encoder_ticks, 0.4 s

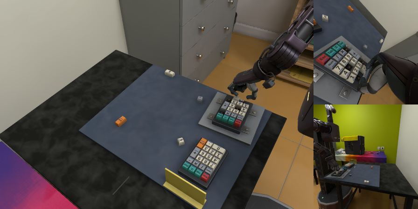R joints 45 78 -110 128 -4 -49 97, 271 -270 69, -14 0 -99, 99 -1 -14, 16, tips 14 19 91, 14 59 91, 5 36 62, -8 34 55, -18 33 49. Torso joints 656. Base. Camera 152 353 665, 43 -54 -72, -82 -56 -6
2562,2939,802,3505,2004,1485,3149,16,14,19,91,14,59,91,5,36,62,-8,34,55,-18,33,49,656,0,0,2048

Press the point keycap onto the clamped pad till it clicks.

2562,2941,801,3507,2014,1486,3143,16,14,19,91,14,59,91,5,36,62,-8,34,55,-17,33,50,656,0,0,2048
